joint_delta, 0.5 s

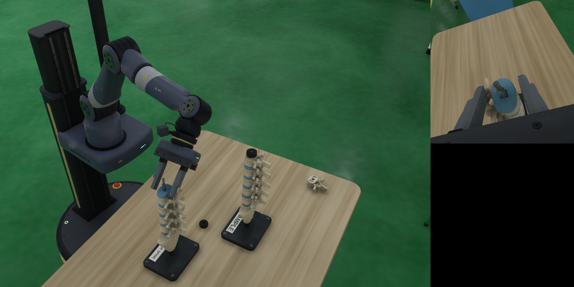R joints 8 44 48 -48 76 -100, 647 -240 296, 12 -74 -66, -99 -16 0, 47. Torso joints 422. Base. Camera 1244 -767 1089, -49 60 -63, 78 62 0

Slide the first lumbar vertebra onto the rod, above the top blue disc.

R478486494500529500500
